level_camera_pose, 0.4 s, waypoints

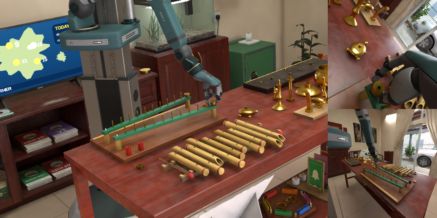R 140 677 1814, 0 100 0, 88 0 -47, 2, tips 1 35 124, 29 60 125, 7 44 70. Base. Camera 1551, -4 36 93, 100 10 0
R535669703500600500588500453002t500500500i500500500m500500500 B500500500

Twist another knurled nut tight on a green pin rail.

R535669703500600500588500453000t514506498i492493497
